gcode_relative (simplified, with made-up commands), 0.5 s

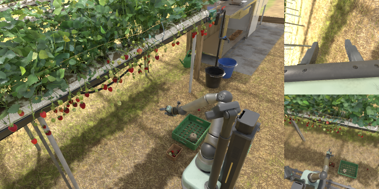R 552 -164 607, 87 0 -50, -44 -45 -77, 59. Camera -229 894 1781, 56 -58 -59, -75 -65 -8

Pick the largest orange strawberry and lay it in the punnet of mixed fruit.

G91 G1 X9.4 Y12.2 Z125.2 A-4.3 B-16.9 C6.9 S59.2
